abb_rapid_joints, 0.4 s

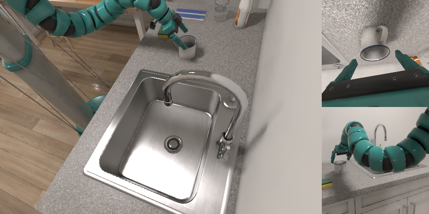R joints 31 9 -29 29 -55 -31 -22, 669 -399 269, 51 -28 -81, 49 87 1, 110. Torso joints 774. Camera 348 -1030 813, 11 53 -84, 91 -40 -13
MoveAbsJ [31.1,8.7,-28.7,28.6,-55.2,-31.5,-21.6], vmax, fine, tool0;
g_MoveTo 109.9;
Set_torso [774.2];

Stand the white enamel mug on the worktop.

MoveAbsJ [16.3,9.3,-29.0,34.5,-65.0,-32.9,-32.3], vmax, fine, tool0;
